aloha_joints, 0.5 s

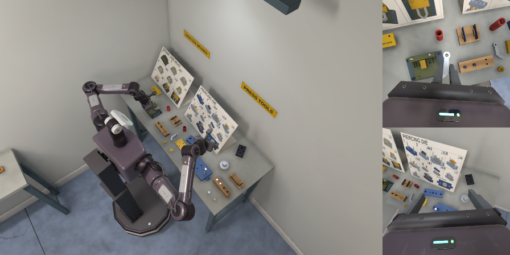R joints 42 109 -4 132 -66 20 -57, 437 -311 1208, 65 20 -73, 29 -96 0, 110. L joints 87 73 -83 124 -72 -8 -67, 467 239 972, 35 -18 -92, -46 -89 0, 14. Torso joints 721. Base. Camera -188 -745 2591, 38 35 -85, 69 -72 1
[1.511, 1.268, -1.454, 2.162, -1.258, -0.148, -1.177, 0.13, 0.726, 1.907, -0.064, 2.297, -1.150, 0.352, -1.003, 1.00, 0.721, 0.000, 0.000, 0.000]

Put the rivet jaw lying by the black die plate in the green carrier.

[1.416, 1.362, -1.493, 2.148, -1.177, -0.296, -1.026, 0.00, 0.724, 1.906, -0.064, 2.297, -1.149, 0.351, -1.003, 1.00, 0.721, 0.000, 0.000, 0.000]
